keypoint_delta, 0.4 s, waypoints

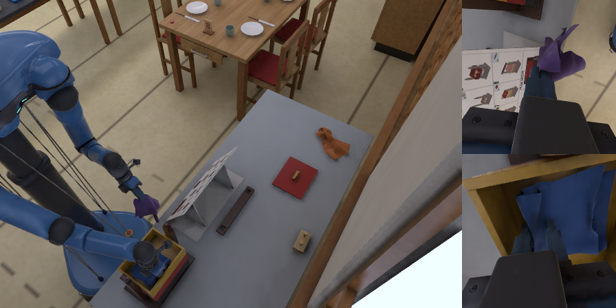R -299 1347 380, 0 100 0, -84 0 55, 22. L -395 1298 687, 36 90 -24, -75 43 49, 2. Base. Camera 1531, 0 82 58, 100 0 0

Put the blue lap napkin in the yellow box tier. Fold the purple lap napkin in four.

R501480499500501501500501501 L500500500496502502503498498 B500500500
